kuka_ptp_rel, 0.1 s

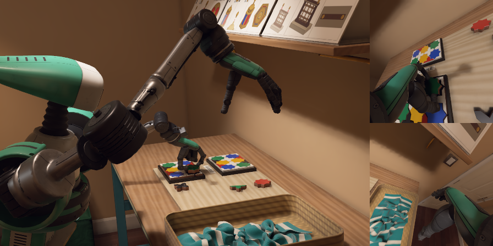R joints 134 24 -75 74 -100 99 -132, 585 -76 388, 0 0 -100, 100 0 0, 96, tips 15 -12 123, 21 106 124, 4 106 125, -13 107 122, -28 104 102. L joints -22 51 53 124 45 -84 39, 395 538 41, 2 -2 -100, -76 -65 0, 26, tips 17 -19 107, 16 -76 108, 7 -45 63, -10 -42 56, -22 -42 51. Torso joints 152. Base. Camera 534 -1268 636, -8 97 -23, 100 7 -6

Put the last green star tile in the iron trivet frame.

L: PTP_REL {A1 0.17, A2 -0.40, A3 0.09, A4 -0.08, A5 0.39, A6 0.28, A7 -0.10}
L: GRIP(11.3)
